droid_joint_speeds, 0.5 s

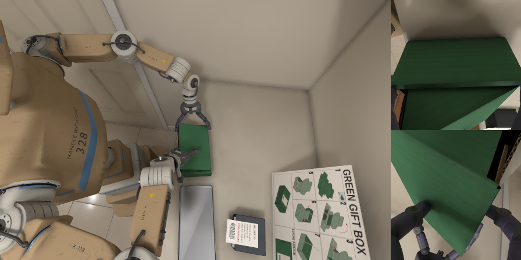R joints 102 38 -114 120 -40 -17 -5, 418 -123 946, 35 43 -83, -93 23 -28, 63, tips 0 -40 146, 0 40 147. L joints 91 -5 -115 42 -49 40 -42, 476 -11 905, -12 -49 -87, 97 -23 0, 126, tips 0 82 142, 0 -78 145. Torso joints 521. Base. Camera 422 -360 1670, 8 40 -91, 96 -28 -4

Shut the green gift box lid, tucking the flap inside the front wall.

[0.01, 0.01, 0.04, -0.03, -0.06, 0.28, 0.14, 0.47, 0.000, -0.010, 0.001, 0.000, 0.012, 0.001, 0.01, 0.01, 0.01, 0.02, -0.01, -0.01, 0.00, 0.00, 0.000, 0.025, -0.011, 0.000, -0.040, -0.015, 0.000, 0.000, 0.000, 0.000]
